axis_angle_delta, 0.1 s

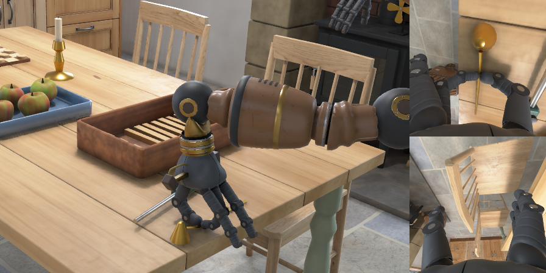R 733 -237 228, 20 0 -98, 0 100 0, 126, tips 0 -75 145, 23 74 147, 0 74 147, -23 74 147. L 459 683 1, -17 -1 -98, 98 7 -17, 0, tips 0 13 127, 23 -93 137, 0 -5 130, -23 -93 137. Camera -191 1434 581, 61 -70 -37, -73 -68 7

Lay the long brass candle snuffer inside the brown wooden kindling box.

right position: 0.0 0.0 0.0
left position: -0.1 0.0 -0.2; rotation: -0.48 0.88 0.06 0.3; gripper: 0.0; thumb: 0.0 -0.1 0.0; index: 0.0 0.6 0.3; middle: 0.0 0.4 -0.3; ring: 0.0 0.6 0.3
